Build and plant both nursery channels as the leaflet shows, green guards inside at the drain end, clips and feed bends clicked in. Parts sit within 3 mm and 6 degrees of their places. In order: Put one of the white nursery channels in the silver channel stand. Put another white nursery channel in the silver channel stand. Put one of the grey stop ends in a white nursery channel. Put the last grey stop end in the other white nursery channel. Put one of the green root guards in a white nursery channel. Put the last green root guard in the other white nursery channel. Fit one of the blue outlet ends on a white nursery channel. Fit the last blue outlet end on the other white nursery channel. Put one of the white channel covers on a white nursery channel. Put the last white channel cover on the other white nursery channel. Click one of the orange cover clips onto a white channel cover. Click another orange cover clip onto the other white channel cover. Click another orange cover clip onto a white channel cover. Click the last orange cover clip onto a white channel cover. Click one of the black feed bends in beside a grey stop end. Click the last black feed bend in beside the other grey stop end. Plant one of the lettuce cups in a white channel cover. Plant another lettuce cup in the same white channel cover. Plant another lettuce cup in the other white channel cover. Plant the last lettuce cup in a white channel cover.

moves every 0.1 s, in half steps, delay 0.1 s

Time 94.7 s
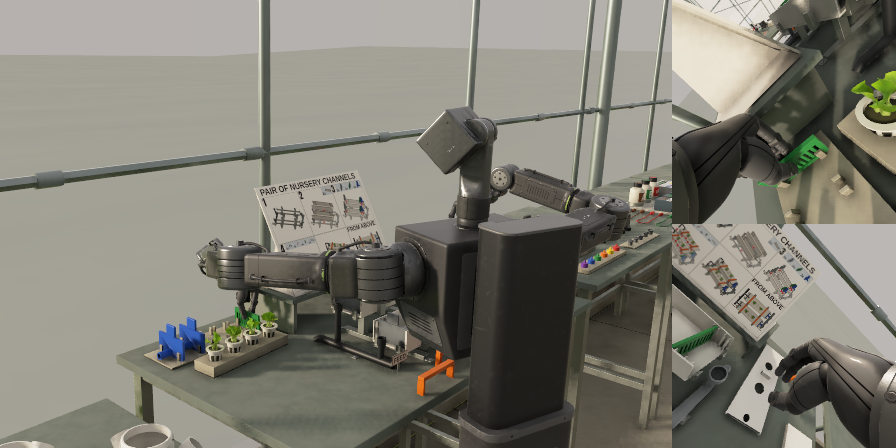C514 R589625743489599508423486562019t512523605i520556605m505556605r492534555l482533549e667600676 L444672686500600500434500425002t513471605i521457606m505455605r491466555l482467550e451613602

Ll501499498
Li498509497r500500498l501499498
Li498509497r500500498
Lt502487495r500500498l500500498
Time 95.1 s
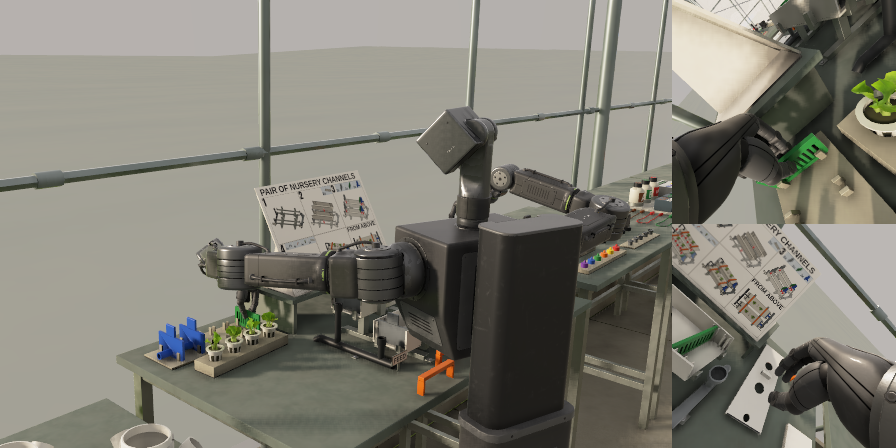C514 R589625743489599508423486562019t512523605i520556605m505556605r492534555l482533549e667600676 L444672686500600500434500425000t513468604i520456606m506456604r491466552l482466547e451613602

hold
Li497509496r500500498l500500498
L501494497
L501476497r500499498l500499498
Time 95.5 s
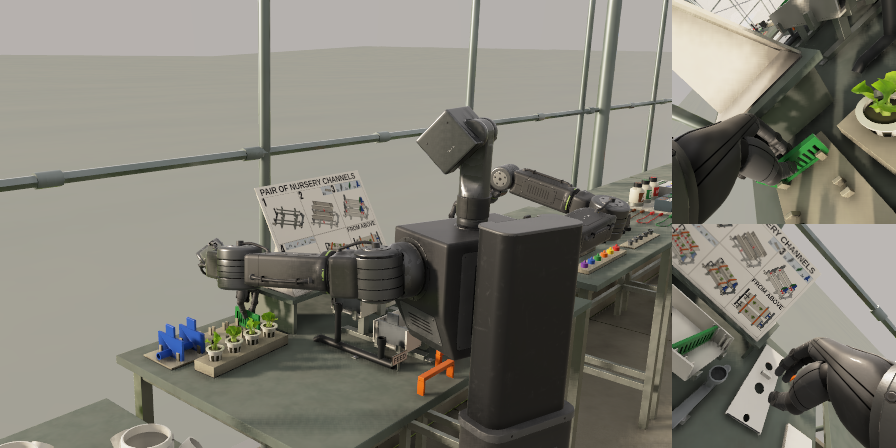C514 R589625743489599508423486562019t512523605i520556605m505556605r492534555l482533549e667600676 L444672686500600500434500425000t513469604i520457606m506456604r492466550l482466545e451613602

L501454497
L501430497
L502406496r500499499e494454494
L507376496e496438493
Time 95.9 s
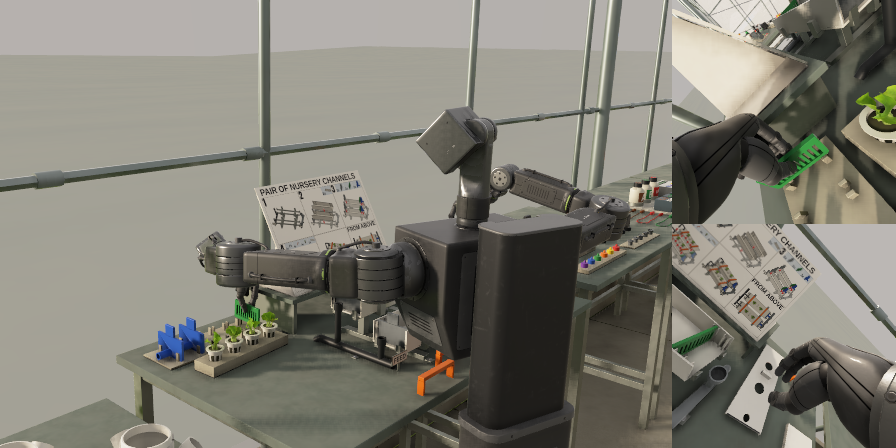C514 R589625743489599508423486562019t512523605i520556605m505556605r492534555l482533549e667600676 L444666686500600500434500425000t513469604i520457606m506456604r492465548l482465543e451610601

L512354493e497428488
L522346490e499428487
L533358485500500500500e500434484
L548388479
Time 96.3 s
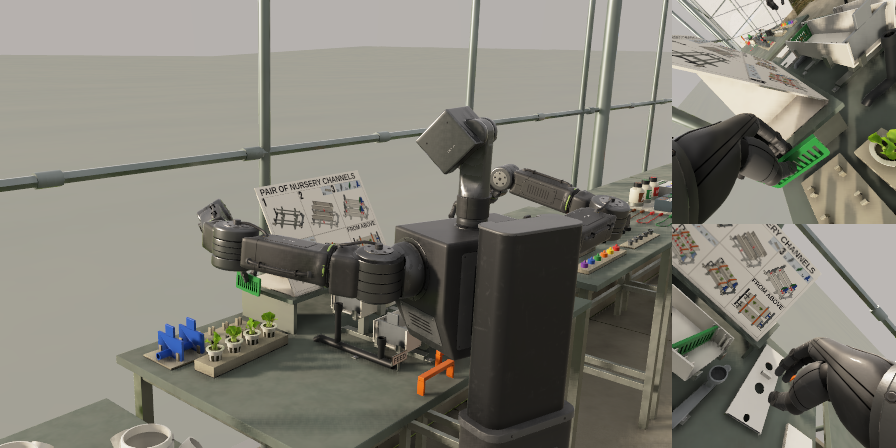C514 R589625743489599508423486562019t512523605i520556605m505556605r492534555l482533549e667600676 L445644686500600501434500425000t513469604i520457606m506456604r492464548l482465543e450599599

L567422472501500502500
L598456462
L624478455
L649488453e493478456
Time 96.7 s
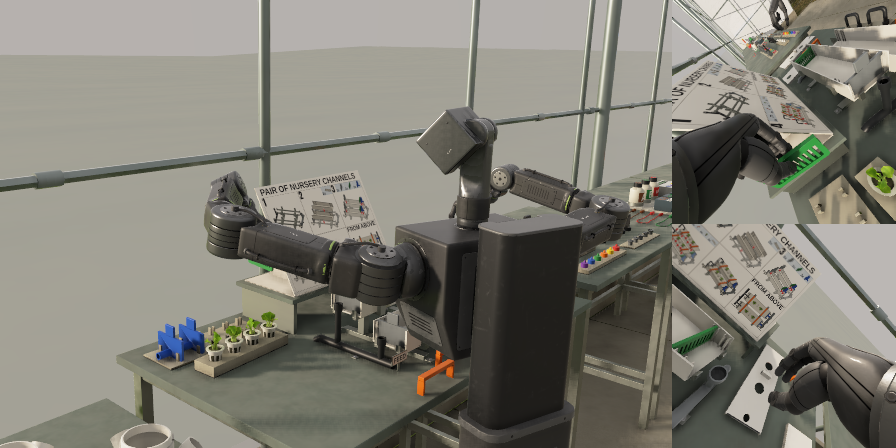C514 R589625743489599508423486562019t512523605i520556605m505556605r492534555l482533549e667600676 L456628682498600501435500424000t513469604i520457606m506456604r492464548l482465543e448592593

L662492457502500499500e498474473
L671494463e506468494
L674494473503500501500e514466520
L675494482e524458542
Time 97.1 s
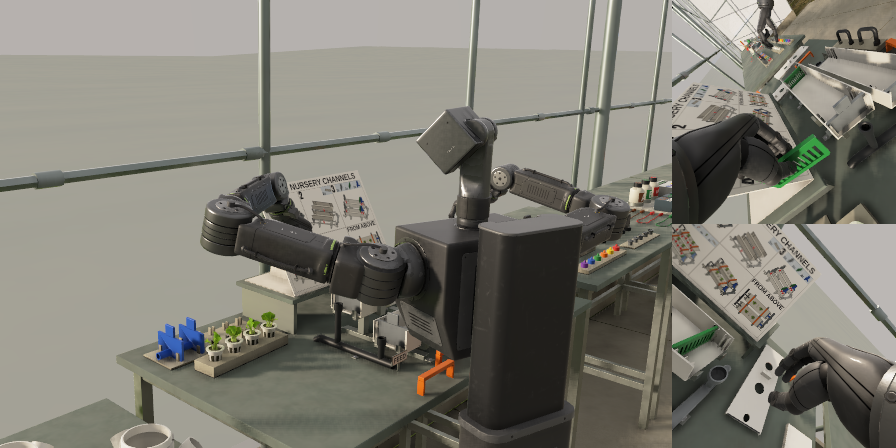C514 R589624742489599508423486562019t512523605i520556605m505556605r492534555l482533549e667600676 L481626675497600502435500424000t513469604i520457606m506456604r492464548l482465543e448587587

L673492492e536448562
L673492504
L674492512502500499500
L674494524503500501500
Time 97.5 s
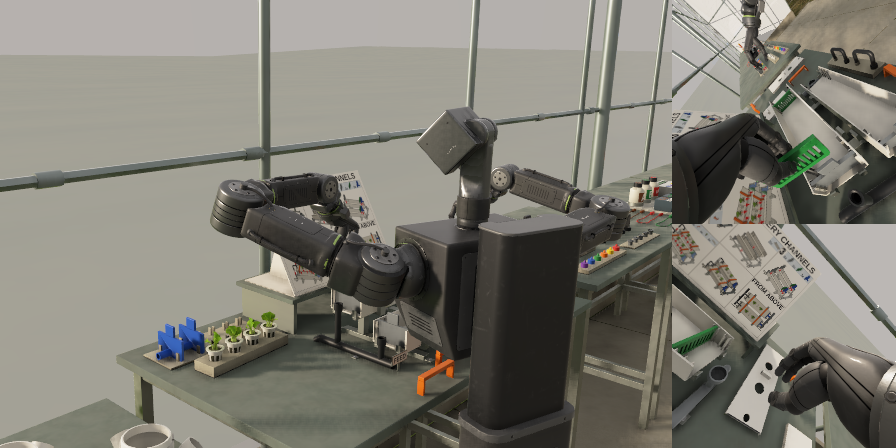C514 R589625743489599508423486562019t512523605i520556605m505556605r492534555l482533549e667600677 L510625674496600502435499424000t513469604i520457606m506456604r492464548l482465543e453579595

L671494532e598446612
L670492542503502501500e612452613
L666492551e625462608
L662492561503500501500
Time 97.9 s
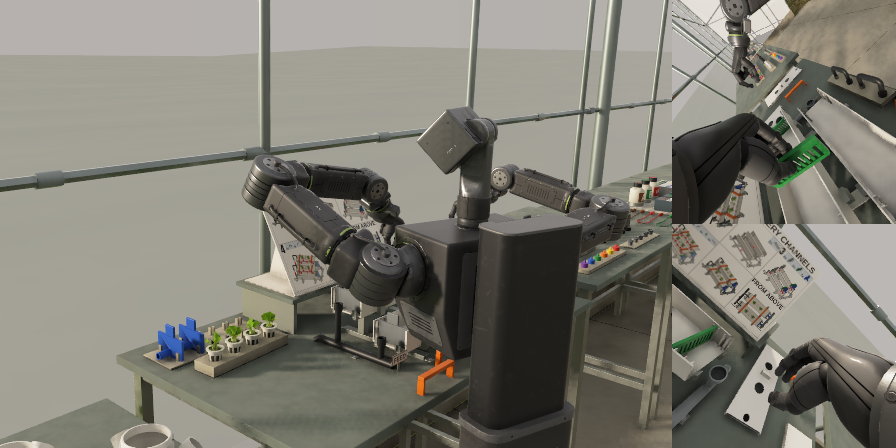C514 R589625743489599508423486562019t512523605i520556605m505556605r492534555l482533549e667600677 L539624679495600503435499424000t513469604i520457606m506456604r492464548l482465543e468569613

L656492566i498507497m499506497r500499499
L643492567504500500500e626522589
L626502566e605552582
L602526556e585578575
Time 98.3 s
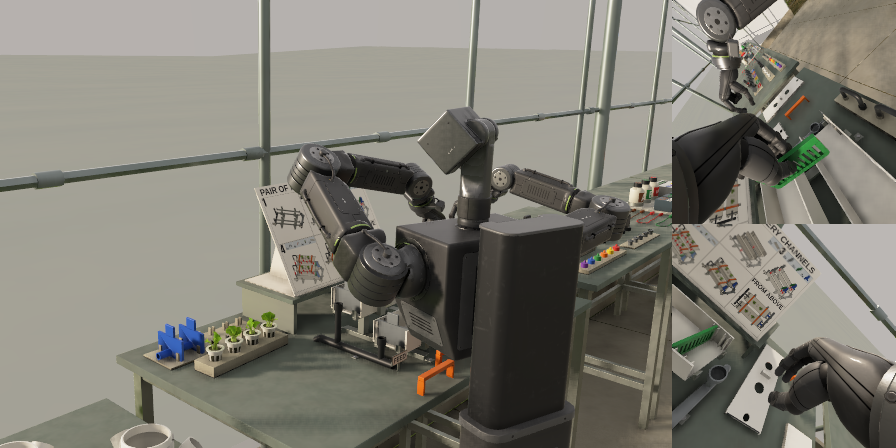C514 R589625743489599508423486562019t512523605i520556605m505556605r492534555l482533549e667600677 L565622690494600503435498424000t513468604i520457606m505456604r492464547l482465543e490567629

L580554546e566596566
L555586531e541614555
L534602519e525618543
L517600509e510608529
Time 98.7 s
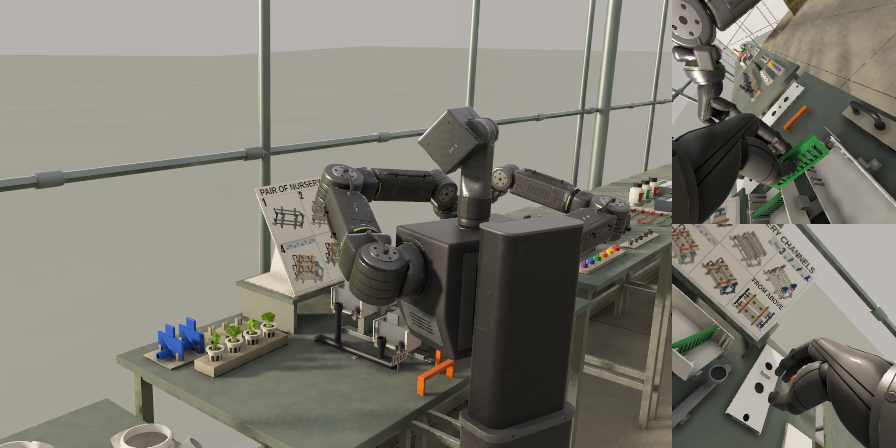C514 R589625743489599508423486562019t512523605i520556605m505556605r492534555l482533549e667600677 L580630698494600504435499424000t513468604i520457606m505456604r492464547l482465543e502581640

L508584502e507594519
L503558498e501564509
L502538496e503538505
Le501518502
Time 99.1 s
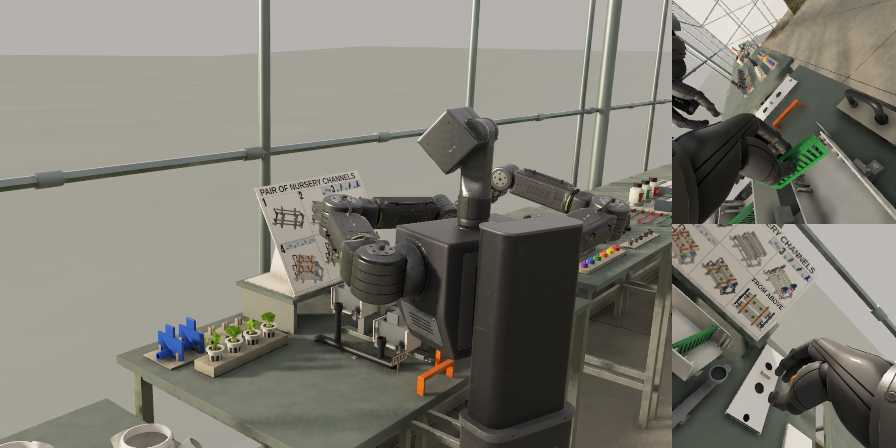C514 R589625743489599508423486562019t512523605i520556605m505556605r492534555l482533549e667600677 L582645700494600504435500424000t513468604i520457606m505456604r492464547l482465543e503597644

hold
hold
hold
L498504497507498496500
